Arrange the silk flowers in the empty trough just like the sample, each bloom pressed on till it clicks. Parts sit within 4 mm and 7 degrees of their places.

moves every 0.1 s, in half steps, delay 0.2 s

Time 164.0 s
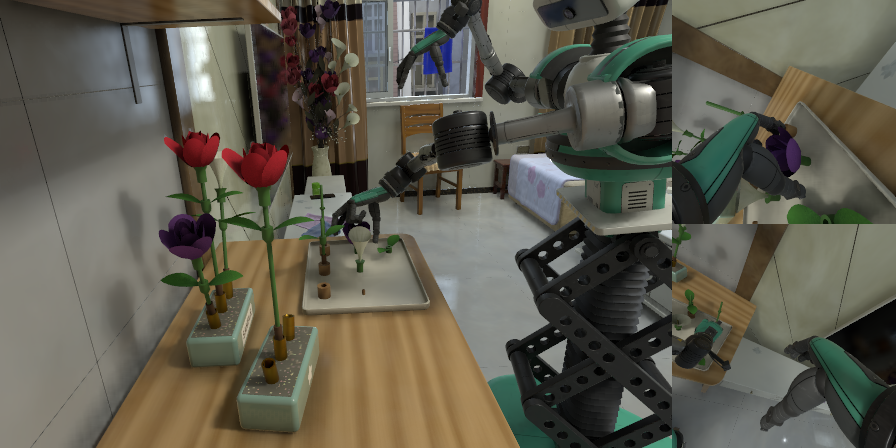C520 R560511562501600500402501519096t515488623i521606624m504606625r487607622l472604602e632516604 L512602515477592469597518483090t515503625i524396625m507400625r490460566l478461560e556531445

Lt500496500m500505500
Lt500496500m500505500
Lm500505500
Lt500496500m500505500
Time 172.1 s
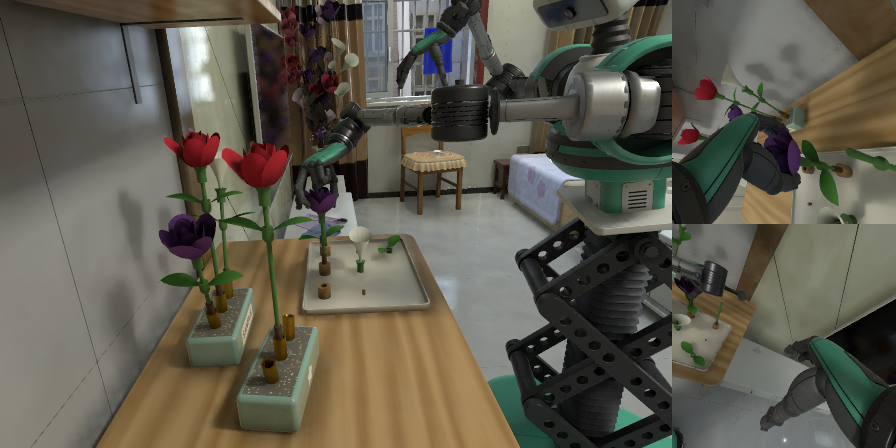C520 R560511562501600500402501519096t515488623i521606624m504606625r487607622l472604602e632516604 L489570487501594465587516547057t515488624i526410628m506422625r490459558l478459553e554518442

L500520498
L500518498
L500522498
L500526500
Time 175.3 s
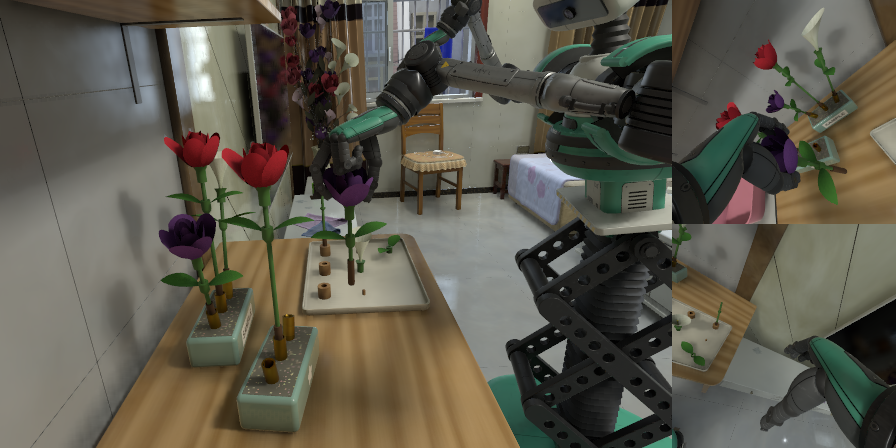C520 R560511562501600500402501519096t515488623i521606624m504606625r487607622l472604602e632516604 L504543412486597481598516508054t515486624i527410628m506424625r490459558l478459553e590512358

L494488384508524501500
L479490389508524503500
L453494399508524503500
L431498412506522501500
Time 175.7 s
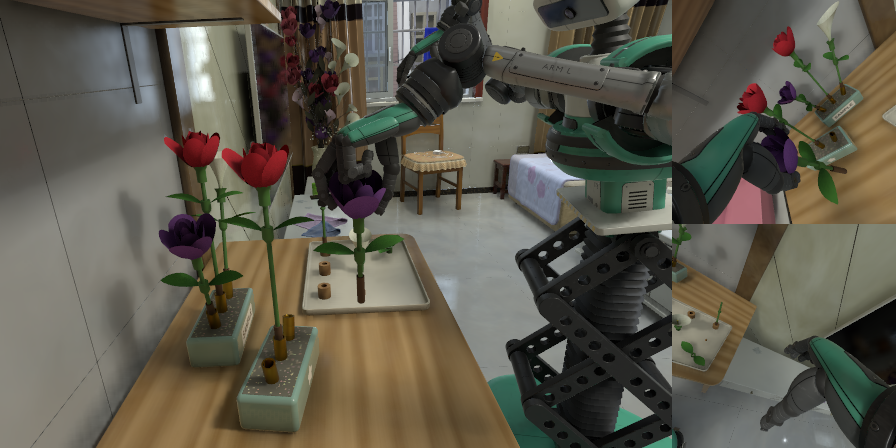C520 R560511562501600500402501519096t515488623i521606624m504606625r487607622l472604602e632516604 L506540389482598489598517491054t515486624i527410628m506424625r490459558l478459553e611514351

L412504431504518501500
L401510448504514503500
L398516464502510502500
L406520477500506502500e413488535
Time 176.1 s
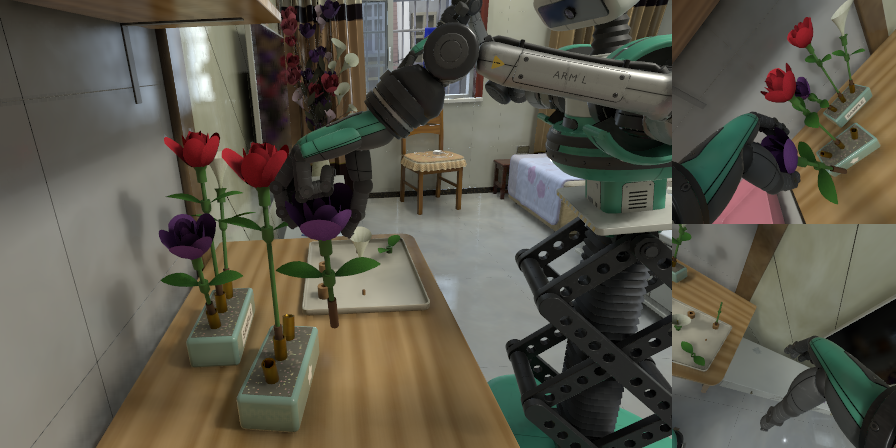C520 R560511562501600500402501519096t515488623i521606624m504606625r487607622l472604602e632516604 L492539370480598497596519477054t515486624i527410628m506424625r490459558l478459553e606514352

L430526493
L455524501
L479520505
L493506503
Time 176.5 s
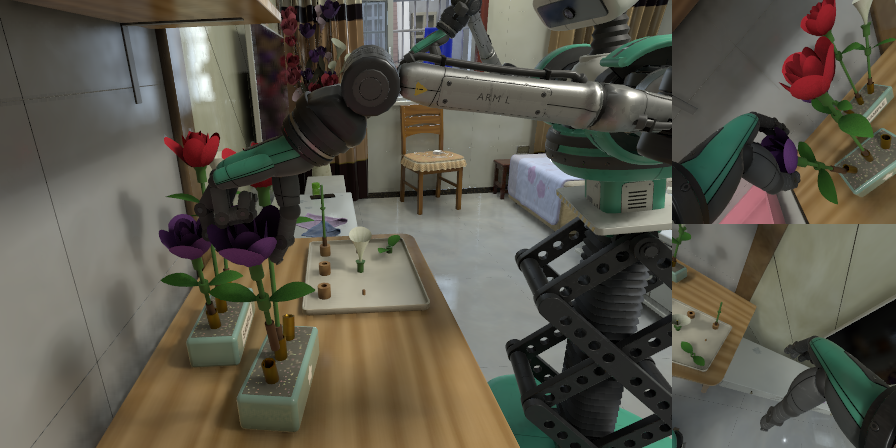C520 R560511562501600500402501519096t515488623i521606624m504606625r487607622l472604602e632516604 L474543364479598500594520473054t515486624i527410628m506424625r490459558l478459553e589512358

hold
hold
hold
hold
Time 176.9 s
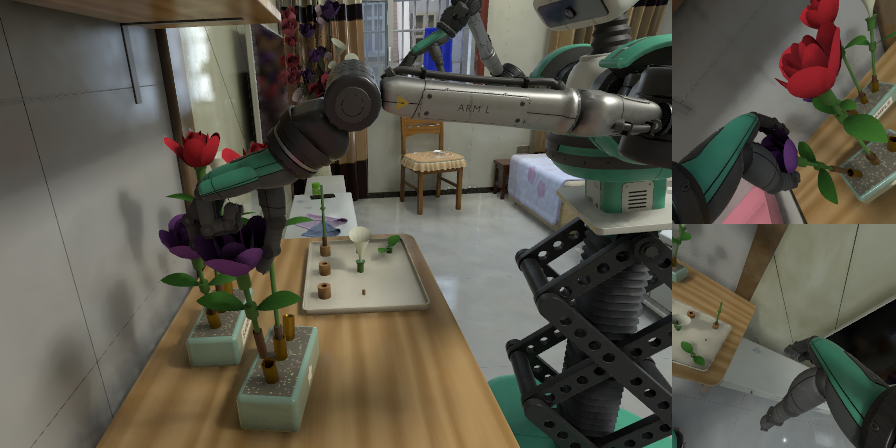C520 R560511562501600500402501519096t515488623i521606624m504606625r487607622l472604602e632516604 L471546364479598499594520473054t515486624i527410628m506424625r490459558l478459553e587512360

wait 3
L500500502
L501504504
L503508507
L505510505
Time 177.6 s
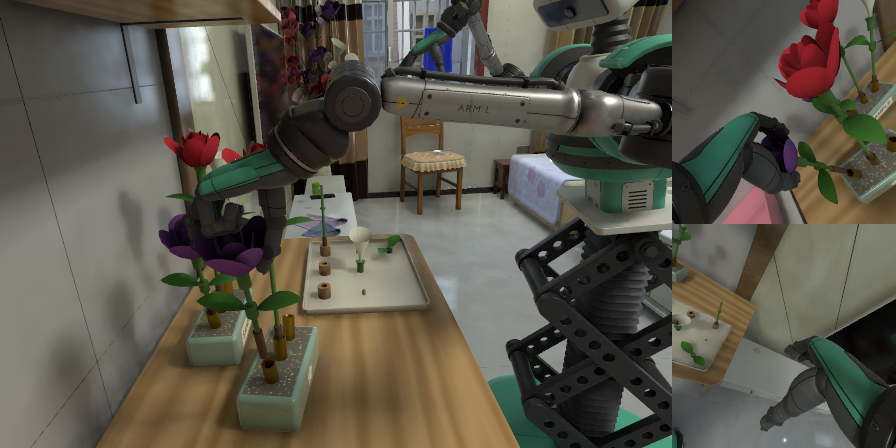C520 R560511562501600500402501519096t515488623i521606624m504606625r487607622l472604602e632516604 L471546365479598499594520473054t515486624i527410628m506424625r490459558l478459553e587512360

L505510505
L504510503
L502508502
L500508502
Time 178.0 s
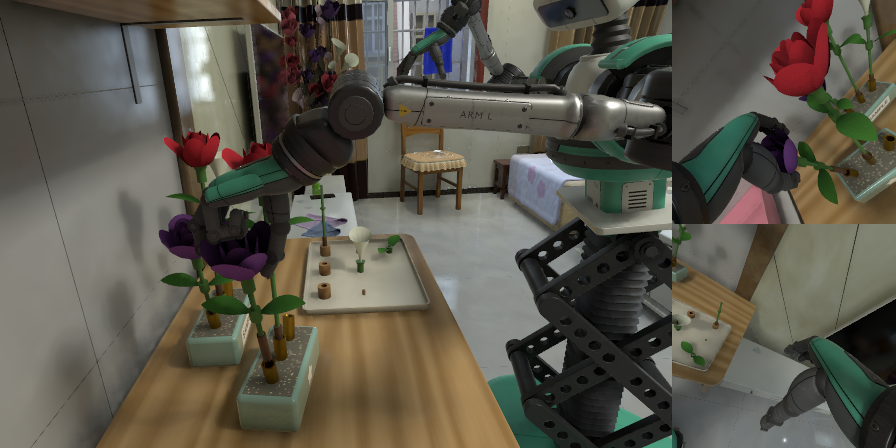C520 R560511562501600500402501519096t515488623i521606624m504606625r487607622l472604602e632516604 L472548366479598499594520473054t515486624i527410628m506424625r490459558l478459553e588513359

L500508502
L500510502
L502510502
L502510502
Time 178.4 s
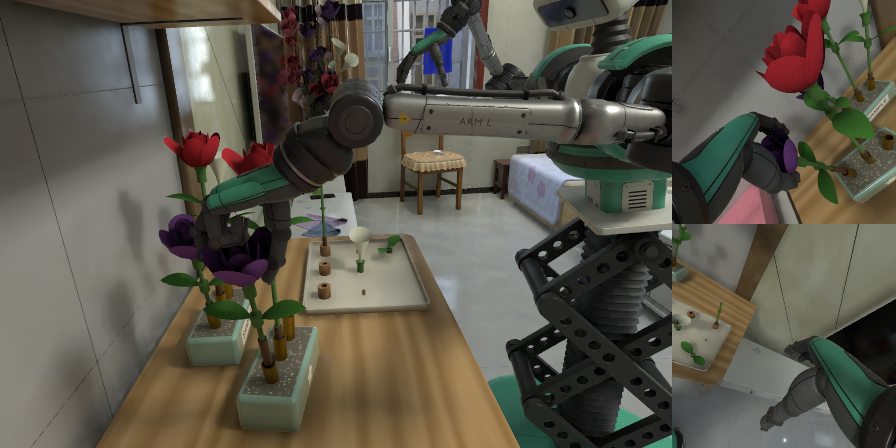C520 R560511562501600500402501519096t515488623i521606624m504606625r487607622l472604602e632516604 L472551366479598499594520473054t515486624i527410628m506424625r490459558l478459553e588514359

L502510502
L501508504500502500500
L502508502
L500508502502504500500
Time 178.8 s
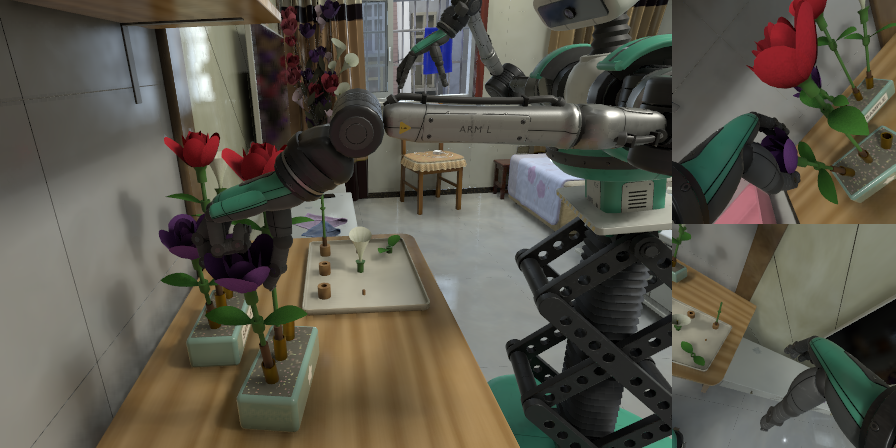C520 R560511562501600500402501519096t515488623i521606624m504606625r487607622l472604602e632516604 L472553367479598499594520473054t515486624i527410628m506424625r490459558l478459553e588514359

L500510500502504502500
L502510500502504502500
L502510500502504500500
L502508502502504500500
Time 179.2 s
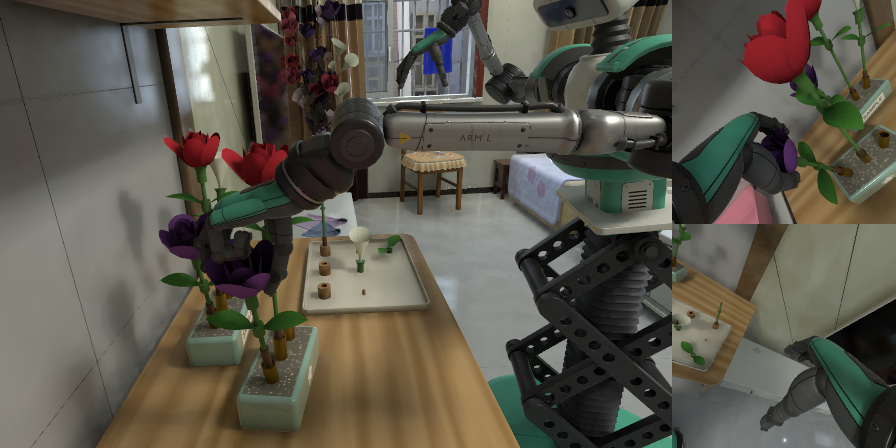C520 R560511562501600500402501519096t515488623i521606624m504606625r487607622l472604602e632516604 L472555367478598501593521471054t515486624i527410628m506424625r490459558l478459553e588514359

L501510504
L502510502
L500510502
L500508502
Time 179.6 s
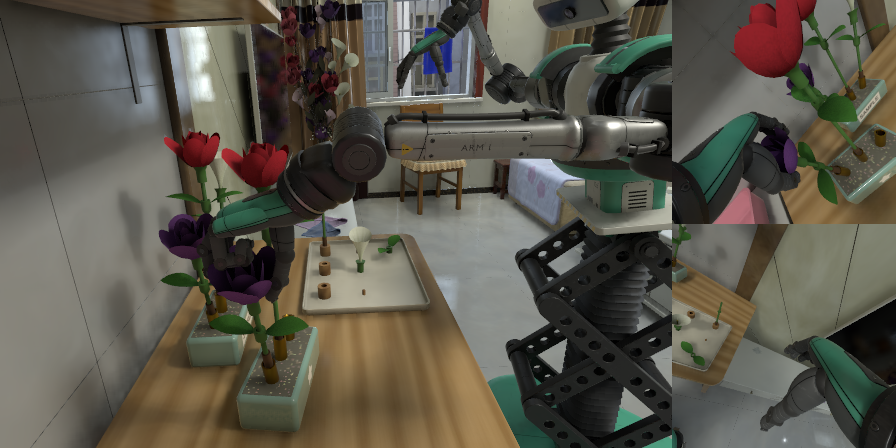C520 R560511562501600500402501519096t515488623i521606624m504606625r487607622l472604602e632516604 L472557368478598502593521469054t515486624i527410628m506424625r490459558l478459553e588515359

L500498500
hold
hold
hold
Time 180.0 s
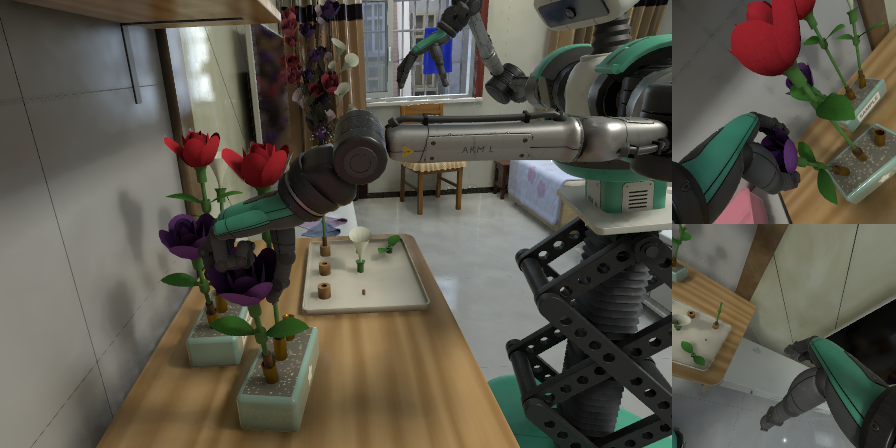C520 R560511562501600500402501519096t515488623i521606624m504606625r487607622l472604602e632516604 L472557368478598502593522469054t515486624i527410628m506424625r490459558l478459553e588515359

hold
hold
Lt500496500i500502500m500502499
L500498500t500499500i500501500m500501500
L500496500t500501500i500499500m500499500
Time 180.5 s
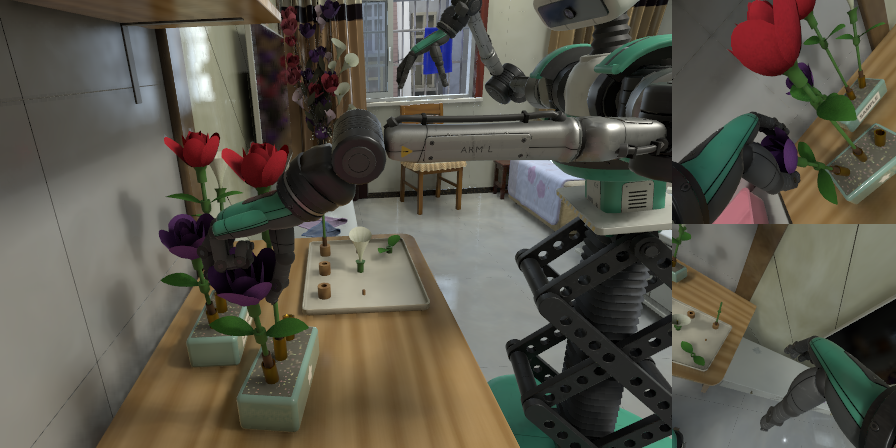C520 R560511562501600500402501519096t515488623i521606624m504606625r487607622l472604602e632516604 L472557368478598502593521469054t515486624i527410628m506424625r490459558l478459553e588515359

L500494500t500502500i500498500m500498500
L500494500t500502500i500499501m500497500
L500494498t500502500i500499501m500497500
L500492498t500511500i499493499m500490500r500500502l500500502
L500492498t500518499i497490497m500480500
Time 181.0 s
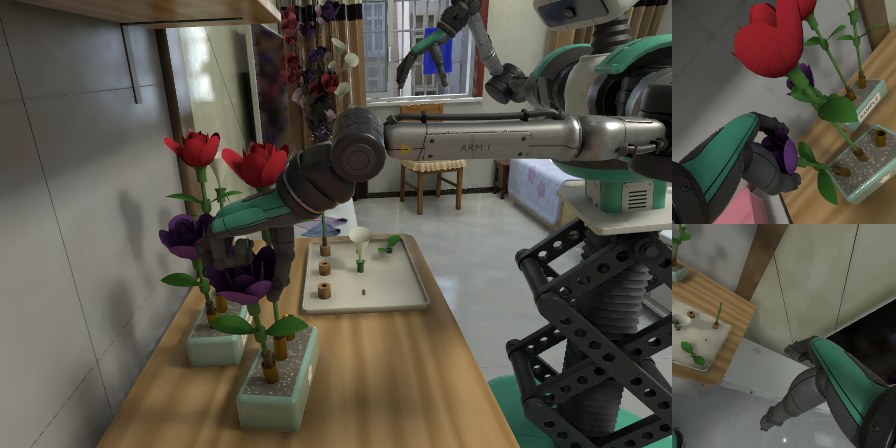C520 R560511562501600500402501519096t515488623i521606624m504606625r487607622l472604602e632516604 L472557368478598502593521469060t515489624i527407628m506422625r490459558l478459553e588515359

L502492498t501522497i497488496m500477500r500501506l501503503
L502494498t500515498i498491497m500483500l501502503
L500494498t500505499i499495498l501501503
L500494498t500499501r500500502l500500502
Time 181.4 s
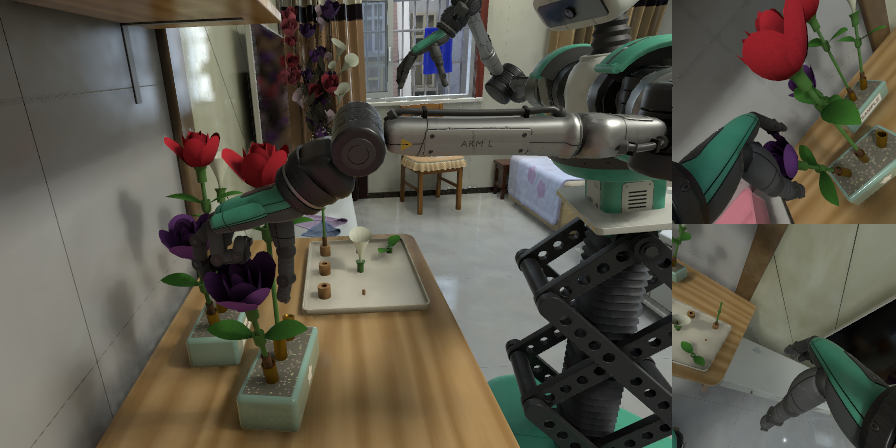C520 R560511562501600500402501519096t515488623i521606624m504606625r487607622l472604602e632516604 L472555367478598502593522469091t515507624i525400626m506403626r490460560l478460555e588515359

L500494498t500497501i500497499r500500502l500500502
L500494498
L500492498r500499501
L500492500l500500501
